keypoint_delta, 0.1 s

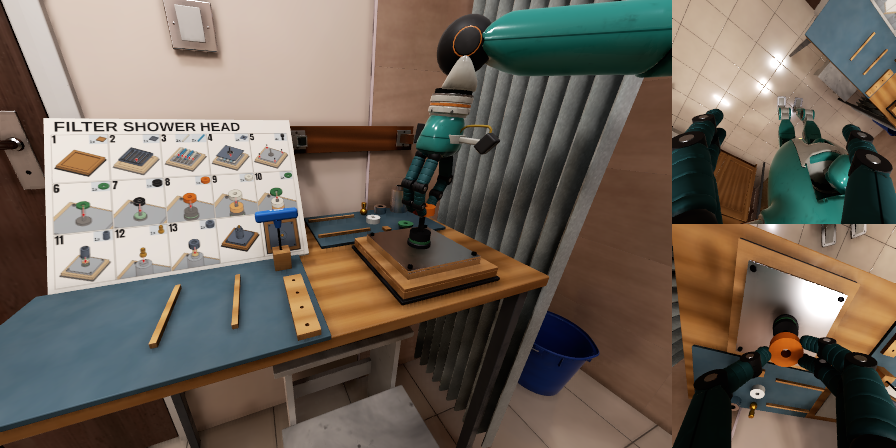R 163 130 421, -7 99 7, -77 -1 -63, 29, tips 0 -22 145, 12 25 146, -12 23 147. L -298 -138 -91, 5 100 6, 59 -7 81, 126, tips 0 75 145, 12 -74 147, -12 -74 147. Base. Head -52 22. Camera 251, 0 37 93, 100 0 0

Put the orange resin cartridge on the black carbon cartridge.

R500507500489500491511500509t500508497i500493498m500494498 L500500500 B500500500
